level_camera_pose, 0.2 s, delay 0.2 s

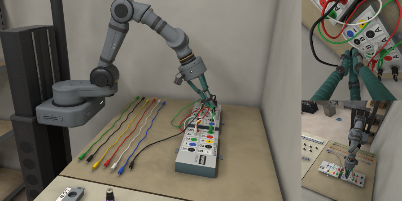R 250 410 1015, 49 86 -13, -84 51 21, 8. Base. Camera 1340, 0 36 93, 100 -1 0
R562602504549586487416551521008 B500500500

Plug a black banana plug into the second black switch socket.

R563606504549586486416550520000
